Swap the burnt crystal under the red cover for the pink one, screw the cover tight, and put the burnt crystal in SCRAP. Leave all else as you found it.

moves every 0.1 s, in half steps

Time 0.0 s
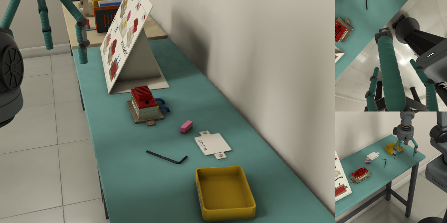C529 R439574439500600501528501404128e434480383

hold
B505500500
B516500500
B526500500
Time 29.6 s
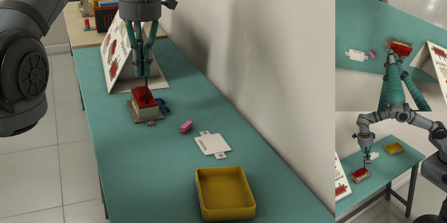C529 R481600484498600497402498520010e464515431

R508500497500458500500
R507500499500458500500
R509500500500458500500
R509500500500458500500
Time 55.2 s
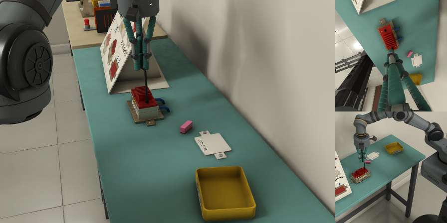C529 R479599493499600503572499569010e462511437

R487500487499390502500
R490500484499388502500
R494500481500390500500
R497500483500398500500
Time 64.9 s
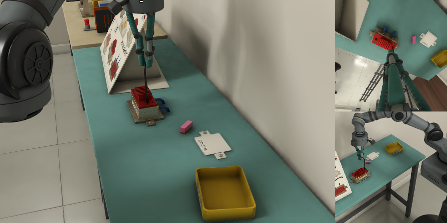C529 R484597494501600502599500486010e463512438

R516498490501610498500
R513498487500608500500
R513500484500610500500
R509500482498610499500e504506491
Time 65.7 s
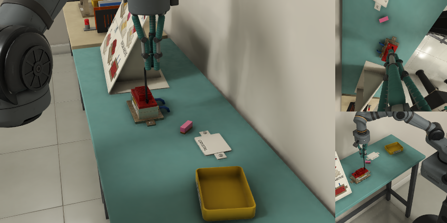C529 R488597488502600499476499403010e465512434

R488500483500608500500
R487500487498608499500
R484500492498608499500e496508491
R483500494498600499500
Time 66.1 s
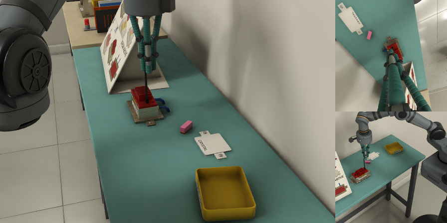C529 R485597485501600498413499452010e464512432

R485500495500590500500
R487500498500570500500
R491500500500550500500
R495500502500526500500
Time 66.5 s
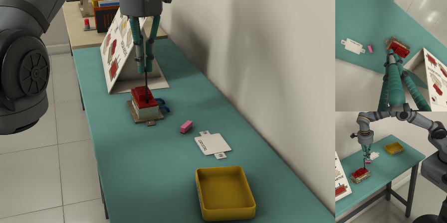C529 R482597484499600498400499504010e463513431

hold
R500500500500502500500
hold
hold
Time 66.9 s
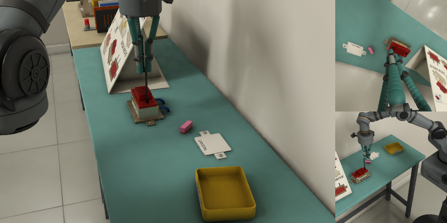C529 R482597484499600498400499508010e463513431

R500506500
R500512500
hold
hold
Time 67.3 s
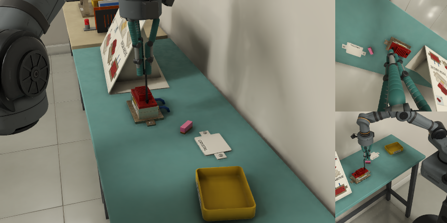C529 R482599484499600498400499508010e463513431

hold
R504500500500476500500
R511502501500450500500
R514502503500428500500
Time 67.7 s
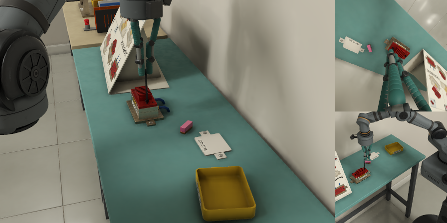C529 R483599484499600497401499490010e464513431

R516502504502410501500
R516502508502398501500
R516502513500392500500
R514502516500388500500
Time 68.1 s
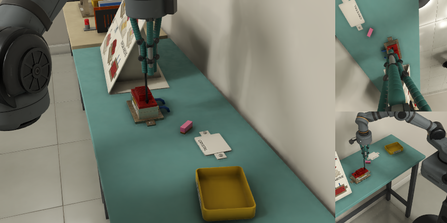C529 R486599485501600498434499425010e465513433

R512502517502388501500
R506502519502388501500e499504506
R502500519502390501500e500510509
R498500521502390501500
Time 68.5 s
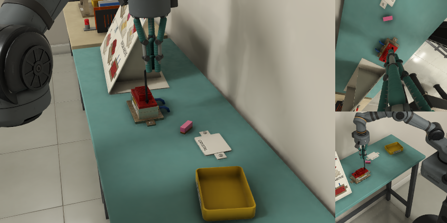C529 R488599489502600499512499401010e465514436

R495500520502388501500
R491500518502388501500
R487500516502388501500
R485500513502390501500
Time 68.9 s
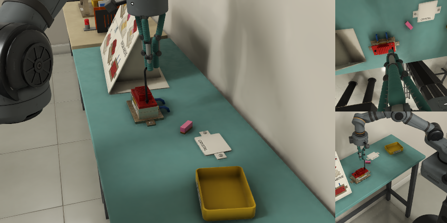C529 R486599493502600501583499444010e464513438

R482500509502390501500
R480500504500388500500
R479500501500388500500
R481500497499390502500
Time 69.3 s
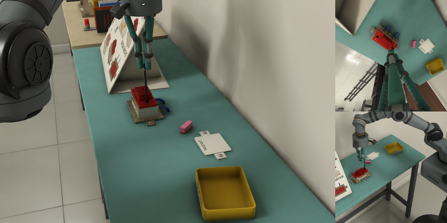C529 R482599494501600503597499524010e462511438

R481500493499390502500e496498496
R484500487499390502500e496498489
R487500485501388503500
R491500482499388502500
